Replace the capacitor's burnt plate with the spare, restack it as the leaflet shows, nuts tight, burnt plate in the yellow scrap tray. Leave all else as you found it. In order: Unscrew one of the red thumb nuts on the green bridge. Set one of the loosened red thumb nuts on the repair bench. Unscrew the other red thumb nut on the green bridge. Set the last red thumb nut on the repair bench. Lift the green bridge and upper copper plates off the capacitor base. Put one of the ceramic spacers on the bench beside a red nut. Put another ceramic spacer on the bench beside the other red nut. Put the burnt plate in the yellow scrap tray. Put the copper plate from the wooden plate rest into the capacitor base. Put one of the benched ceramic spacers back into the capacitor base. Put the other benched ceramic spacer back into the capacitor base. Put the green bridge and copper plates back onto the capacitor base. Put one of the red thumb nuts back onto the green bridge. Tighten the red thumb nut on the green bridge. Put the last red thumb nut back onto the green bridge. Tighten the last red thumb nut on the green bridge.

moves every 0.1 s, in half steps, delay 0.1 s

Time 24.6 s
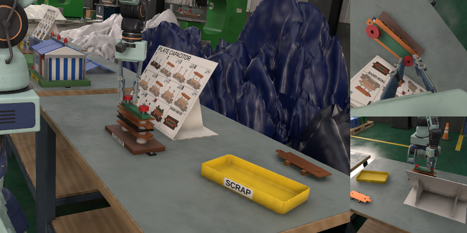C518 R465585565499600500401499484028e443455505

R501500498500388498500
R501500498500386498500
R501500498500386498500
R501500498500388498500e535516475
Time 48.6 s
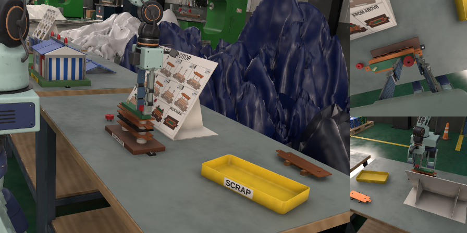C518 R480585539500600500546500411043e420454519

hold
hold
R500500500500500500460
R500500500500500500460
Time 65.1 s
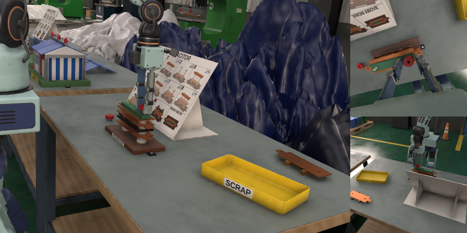C518 R480585539500600500546500411037e418456521

hold
hold
hold
R500500500500494500500
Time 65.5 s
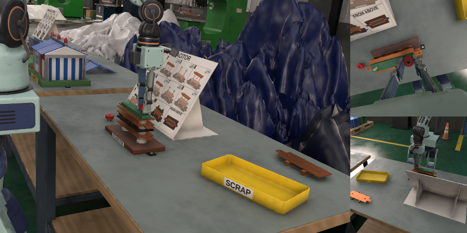C518 R480585539500600500546500411028e417456521

R500500500500460500500
R500500500500422500500
R500500500500400500500
R500500500500392500500
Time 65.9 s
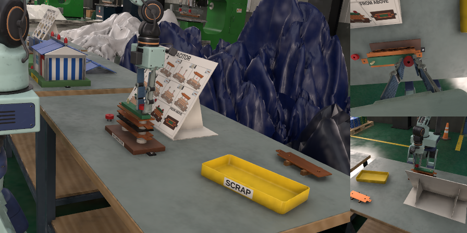C518 R480585539500600500576500435028e421453517

R500500500500388500500
R500500500500388498500
R500500500500388498500
R500500500500388498500
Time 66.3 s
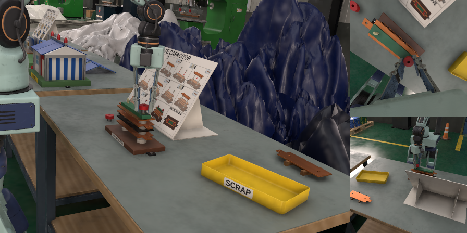C518 R480585539500600500599500513028e426451511

R500500500500388500500
R500500500500388500500
R500500500500386498500
R500500500500386498500
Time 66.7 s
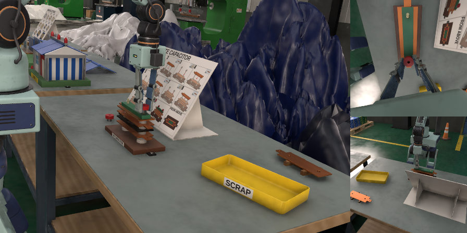C518 R480585539500600500557500582028e431450505

R500500500500388500500
R500500500500388500500
R500500500500386498500
R500500500500386498500
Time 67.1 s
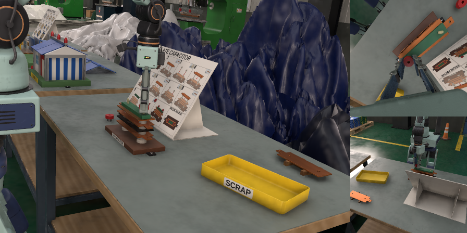C518 R480585538500600500476500597028e435449500

R500500500500388500500
R500500500500388500500
R500500500500386498500
R500500500500390498500
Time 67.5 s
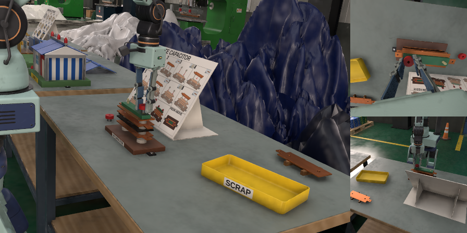C518 R480585538500600500412500547028e440449495

R500500500500388498500
R500500500500386498500
R500500500500386498500
R500500500500390498500
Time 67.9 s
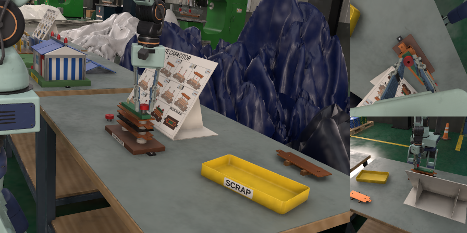C518 R480584538500600500406500466028e445450490

R500500500500386498500
R500500500500388498500
R500500500500388498500
R500500500500388500500
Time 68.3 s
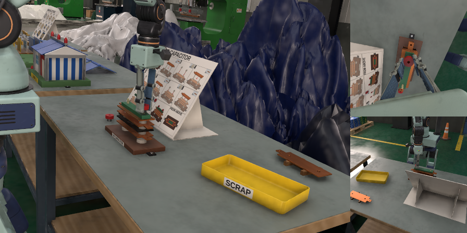C518 R480584539500600500463500407028e450452485

R500500500500396500500
R500498500500408500500
R500496500500442500500
R500492500
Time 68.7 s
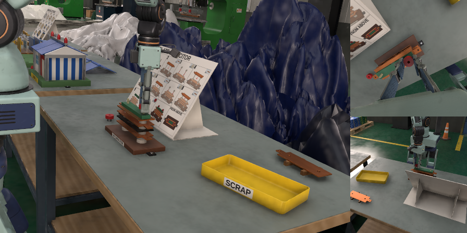C518 R480584539500600500533500406028e454454480

hold
hold
hold
R500486500
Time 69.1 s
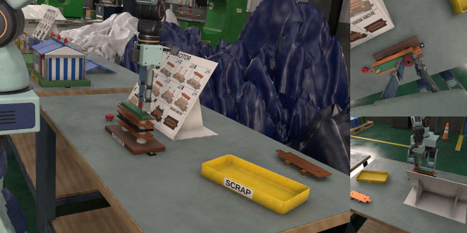C518 R480583539500600500537500407028e454453480

R501474498
R510470491500508500500
R524476482500518500500
R540494468500524500500
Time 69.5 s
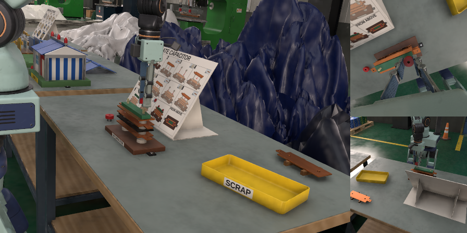C518 R481578537500600500533500405028e451451477

R555514454500526500500
R567528447500528500500
R571538444500532500500
R567552447500536498500
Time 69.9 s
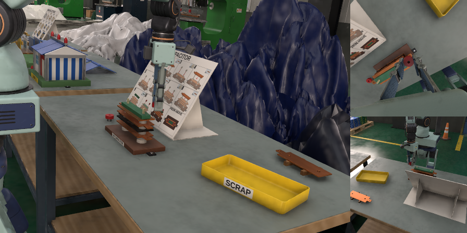C518 R494582528499600500513500401028e457455473

R559564453500538498500
R546578462500538498500
R535586473500536498500
R520588483500534498500
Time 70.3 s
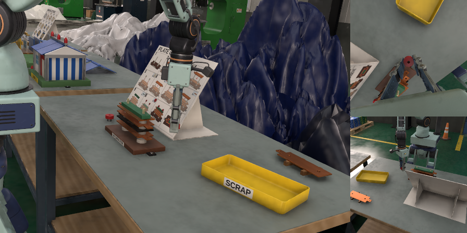C518 R506597518499600500484500401028e467464474

R510580491500528498500
R503558497500518498500
R500540500500510498500
R500518500
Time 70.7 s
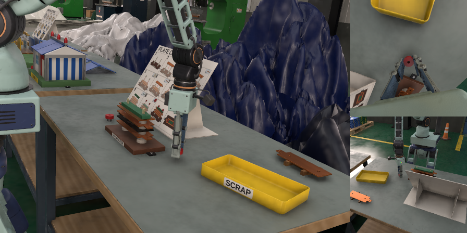C518 R508612517499600500467499406028e472472479

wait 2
R500502500500500500540
R500502500500500500540
R500502500500500500540
R500502500500500500540
R500502500500500500540
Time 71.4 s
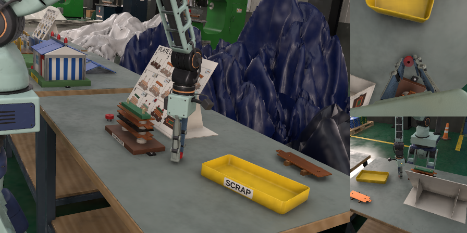C518 R508613517500600500466500406028e472472479

R500502500500500500540
R500502500500498500540
R500500500500498500531
hold
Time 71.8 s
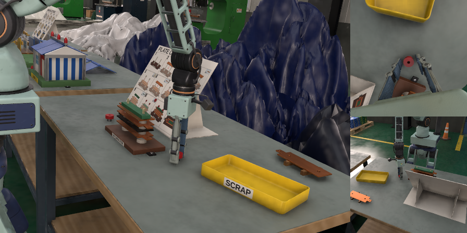C518 R508613517500600500467500406061e472472479

hold
R500488500500504500500
R499470502500508500500
R495444505500512500500
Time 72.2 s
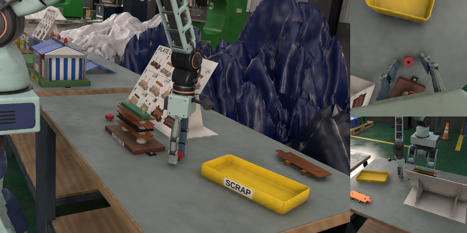C518 R508612517500600500465500406071e471470479

R488418511500520500500
R479404522500526500500
R467404533500530500500
R454418548500532502500
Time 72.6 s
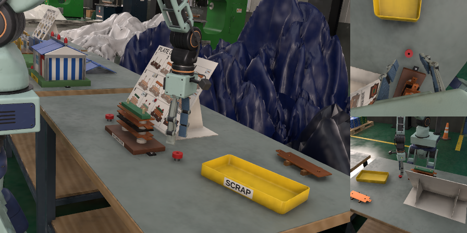C518 R504594520501600500450500413071e460458478

R441434562500534502500
R431456570500532502500
R424474578500530502500
R424490578500526502500
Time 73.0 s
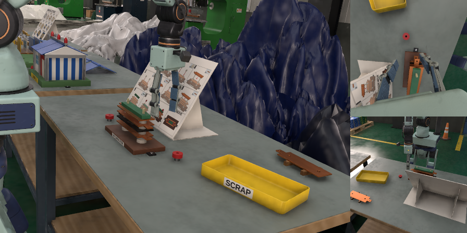C518 R491581533501600500431501428071e449451485

R424504576500524502500
R431526570500526502500
R446554556500528500500
R466566537500524500500
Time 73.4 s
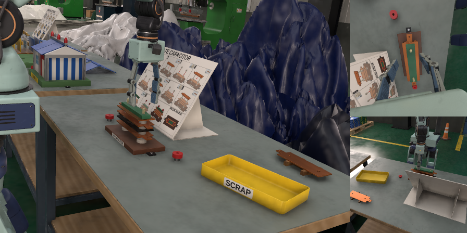C518 R476584548500600500418500443071e445453497

R483556516502514501500
R497536505502506501500
hold
R500502500
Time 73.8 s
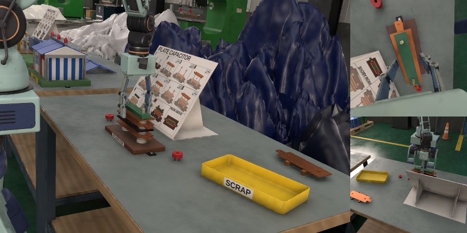C518 R472595552500600500413499451071e448457502

hold
R500500500
R500500500500500500460
R500500500500500500460
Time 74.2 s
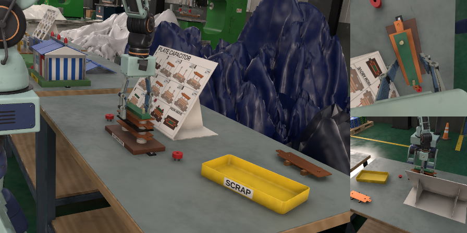C518 R472595552500600500413500451071e448457501

R500500500500500500460
R500500500500500500460
R500500500500500500490
R500500500500500500490
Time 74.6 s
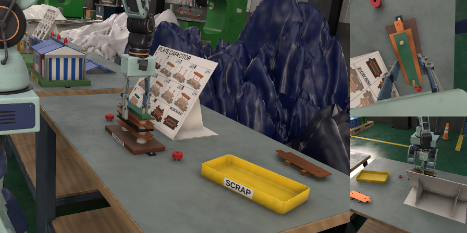C518 R472595552500600500413500451055e448457501

R500494500500500500490
R500482500
R500464502
R500448502
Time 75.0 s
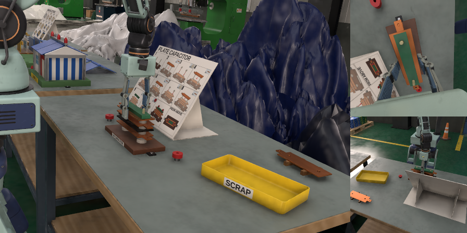C518 R472593552499600500413499451055e447455500

R500438500
R500438500
R492444502
R478456503
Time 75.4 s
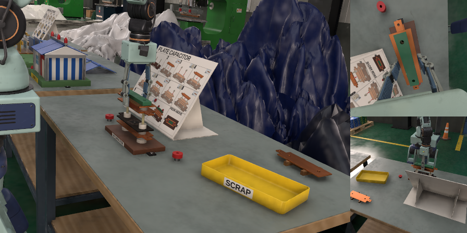C518 R472581552500600500413500451055e442450495

R454470507
R431486513
R412504517
R402520520
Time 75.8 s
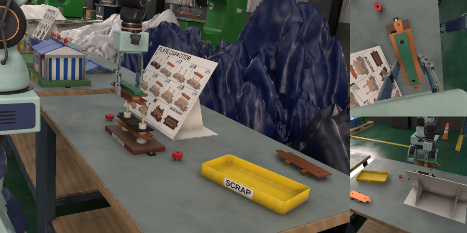C518 R461577554500600500413500451055e435447495

R401538518500500500500
R409554516
R425572512
R441588510
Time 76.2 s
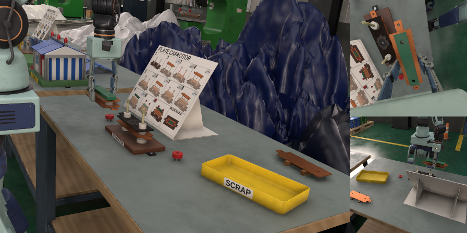C518 R441587557501600500413500451055e431450505

R460594506
R480590503
R490576500
R498552500
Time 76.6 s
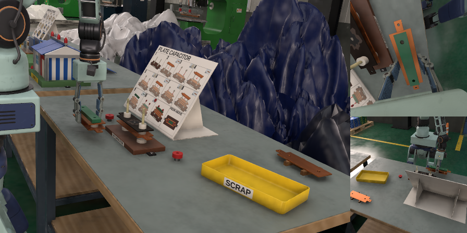C518 R433608558500600500413500451055e432461521

R500524500
hold
hold
R500504498500502500510
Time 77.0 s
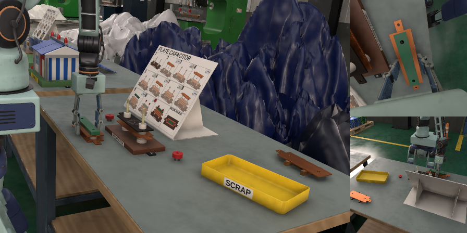C518 R433614558500600500413500451055e432463523

hold
hold
hold
R500498500
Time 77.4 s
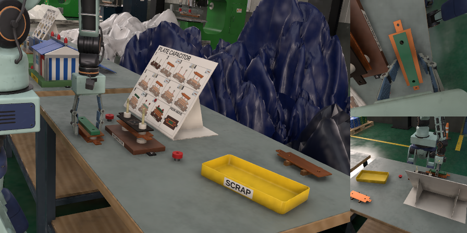C518 R433614558500600500412500452065e432463524

R500482500
R502460500
R509432502
R517412504
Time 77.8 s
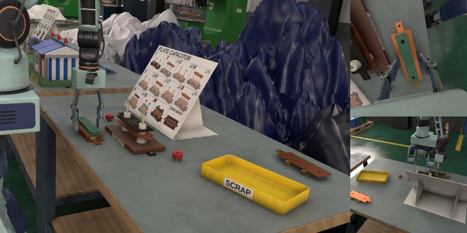C518 R434606558500600500412500452065e432458517

R530404505
R545408508
R558414511
R569422512
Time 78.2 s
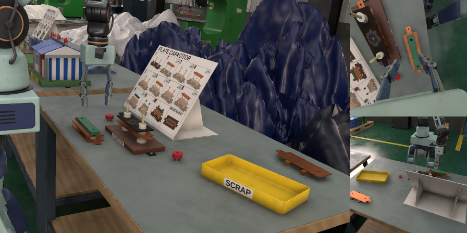C518 R443586560500600500412500452065e432449504

R582432515
R586454516
R580504516
R562554512
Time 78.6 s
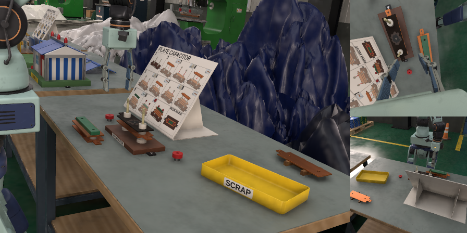C518 R460577564500600500412500452065e438450500

R539584507e539544544
R517592504
R504574501
R500552500
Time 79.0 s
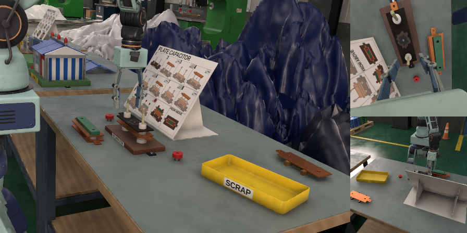C518 R465595565499600499412499452065e446460509

R500524500
hold
hold
hold
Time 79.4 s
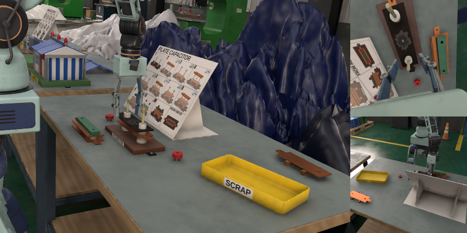C518 R465598565500600500412500452065e446461511

hold
R500500500500500500460
R500500500500500500460
R500500500500500500460
R500500500500500500460
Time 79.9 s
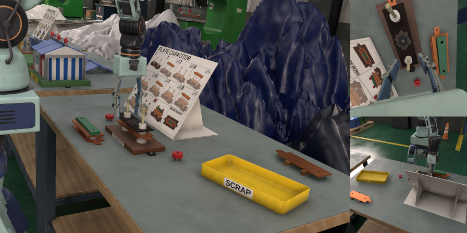C518 R465598565500600500412500452050e446461511

R500500500500500500460
R500500500500500500470
hold
hold
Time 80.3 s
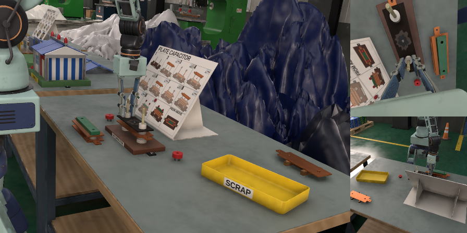C518 R465598565500600500412500452023e446461511

R500492500
R500474500
R500456500
R500444500
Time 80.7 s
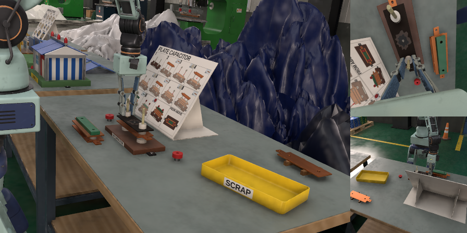C518 R465594565500600500412500452023e445458508

R500438500500500500500
R500438500
R495448503
R486466512
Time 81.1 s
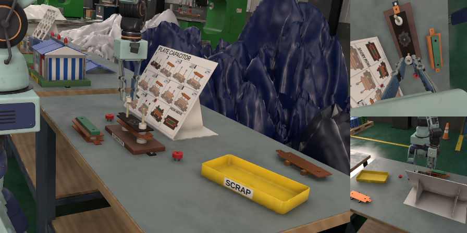C518 R465581565500600500412501452023e440453503

R477490524
R465514535
R453534544
R443544555
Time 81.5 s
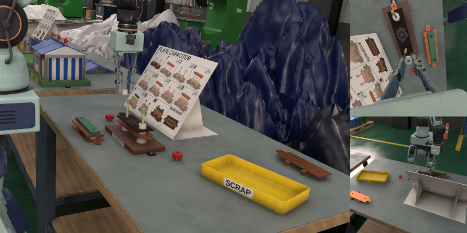C518 R459581570500600500412500452023e439455508

R437548563
R435548563
R435548563
R435548563
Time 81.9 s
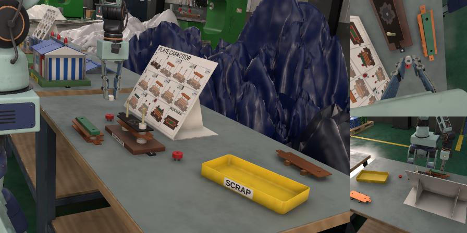C518 R445591583500600499412500452023e435463521

R435550563
R437550563
R447554552
R460564539
